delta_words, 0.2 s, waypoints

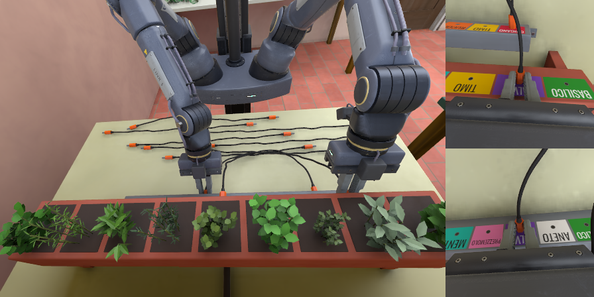R -104 532 262, 0 91 -41, 100 0 -1, 14. L 227 422 193, -1 96 -28, 100 0 -5, 14. Base. Camera 583, -8 78 61, 100 10 0

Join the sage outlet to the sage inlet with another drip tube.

R right 0 tipaway 0 open 10 L down 1 away 1 tipaway 1 open 10 B499500500
